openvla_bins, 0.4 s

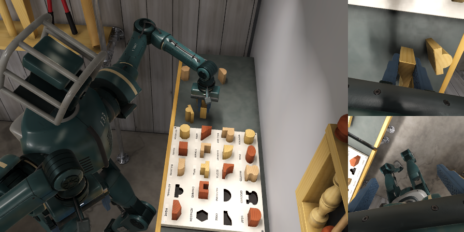R -208 241 802, -1 67 74, -77 46 -43, 110. L 126 -31 1461, 0 67 74, -98 -16 14, 25. Base. Camera 1124, 1 -67 -74

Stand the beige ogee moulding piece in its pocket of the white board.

128 128 128 128 128 128 255 133 118 63 128 124 126 28 128 128 128
